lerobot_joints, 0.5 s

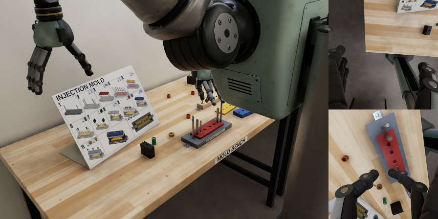R joints 96 49 -113 113 -72 2 -11, 444 -247 154, -9 3 -100, -95 29 10, 16, tips 0 -18 145, 23 99 132, 0 16 147, -23 101 131. L joints -16 136 22 119 -65 37 -126, 438 349 413, 0 0 -100, 0 -100 0, 126, tips 0 76 145, 23 -74 147, 0 -74 147, -23 -74 147. Torso joints 878. Base. Camera -246 626 655, 66 -60 -45, -69 -72 -4
{"right_j1.pos": 96.1, "right_j2.pos": 48.7, "right_j3.pos": -113.3, "right_j4.pos": 112.5, "right_j5.pos": -72.1, "right_j6.pos": 2.0, "right_j7.pos": -10.5, "right_grip.pos": 13, "right_thumb_x.pos": 0.0, "right_thumb_y.pos": -17.7, "right_thumb_z.pos": 145.0, "right_index_x.pos": 23.0, "right_index_y.pos": 99.3, "right_index_z.pos": 132.1, "right_middle_x.pos": 0.0, "right_middle_y.pos": 16.3, "right_middle_z.pos": 146.9, "right_ring_x.pos": -23.0, "right_ring_y.pos": 100.9, "right_ring_z.pos": 130.8, "left_j1.pos": -15.6, "left_j2.pos": 136.1, "left_j3.pos": 22.2, "left_j4.pos": 119.3, "left_j5.pos": -64.8, "left_j6.pos": 37.4, "left_j7.pos": -126.3, "left_grip.pos": 100, "left_thumb_x.pos": 0.0, "left_thumb_y.pos": 75.7, "left_thumb_z.pos": 144.9, "left_index_x.pos": 23.0, "left_index_y.pos": -74.1, "left_index_z.pos": 146.5, "left_middle_x.pos": 0.0, "left_middle_y.pos": -74.1, "left_middle_z.pos": 146.5, "left_ring_x.pos": -23.0, "left_ring_y.pos": -74.1, "left_ring_z.pos": 146.5, "t1.pos": 878.2, "forward.pos": 0.0, "left.pos": 0.0, "turn_left.pos": 0.0}

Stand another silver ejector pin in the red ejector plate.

{"right_j1.pos": 97.3, "right_j2.pos": 53.6, "right_j3.pos": -115.0, "right_j4.pos": 95.3, "right_j5.pos": -73.3, "right_j6.pos": 6.9, "right_j7.pos": -32.0, "right_grip.pos": 14, "right_thumb_x.pos": 0.0, "right_thumb_y.pos": -18.4, "right_thumb_z.pos": 145.0, "right_index_x.pos": 23.0, "right_index_y.pos": 103.4, "right_index_z.pos": 128.0, "right_middle_x.pos": 0.0, "right_middle_y.pos": 17.2, "right_middle_z.pos": 146.9, "right_ring_x.pos": -23.0, "right_ring_y.pos": 103.3, "right_ring_z.pos": 129.2, "left_j1.pos": -15.5, "left_j2.pos": 136.1, "left_j3.pos": 22.2, "left_j4.pos": 119.3, "left_j5.pos": -64.9, "left_j6.pos": 37.4, "left_j7.pos": -126.3, "left_grip.pos": 100, "left_thumb_x.pos": 0.0, "left_thumb_y.pos": 75.7, "left_thumb_z.pos": 144.9, "left_index_x.pos": 23.0, "left_index_y.pos": -74.1, "left_index_z.pos": 146.5, "left_middle_x.pos": 0.0, "left_middle_y.pos": -74.1, "left_middle_z.pos": 146.5, "left_ring_x.pos": -23.0, "left_ring_y.pos": -74.1, "left_ring_z.pos": 146.5, "t1.pos": 878.0, "forward.pos": 0.0, "left.pos": 0.0, "turn_left.pos": 0.0}
